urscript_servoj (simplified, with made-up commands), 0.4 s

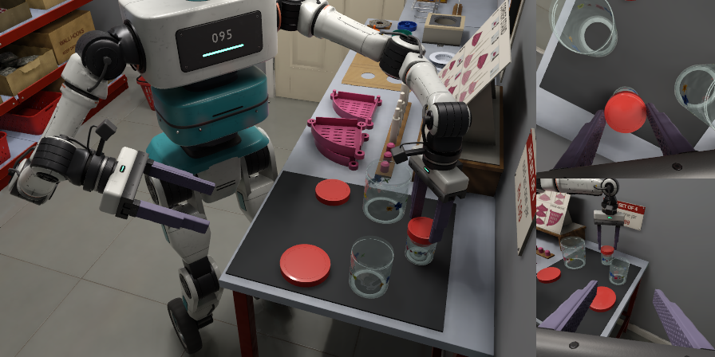R joints 8 43 14 122 -87 76 -33, 452 -205 254, 46 77 -43, 86 -51 1, 91. L joints 75 27 -71 61 -107 94 -73, 593 224 95, 0 0 -100, -97 24 0, 67. Torso joints 382. Base. Camera 1070 -412 814, -69 38 -62, 51 86 -4
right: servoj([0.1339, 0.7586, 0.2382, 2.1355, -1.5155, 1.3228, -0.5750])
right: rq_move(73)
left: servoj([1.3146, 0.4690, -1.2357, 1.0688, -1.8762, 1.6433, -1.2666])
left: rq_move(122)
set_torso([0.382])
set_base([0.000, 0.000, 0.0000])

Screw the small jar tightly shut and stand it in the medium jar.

right: servoj([0.2395, 0.5835, -0.0868, 2.1389, -1.8519, 1.1392, -0.4563])
left: servoj([1.3892, 0.4484, -1.2237, 1.0877, -1.8452, 1.7249, -1.2567])
left: rq_move(141)
set_base([0.000, 0.000, 0.0001])
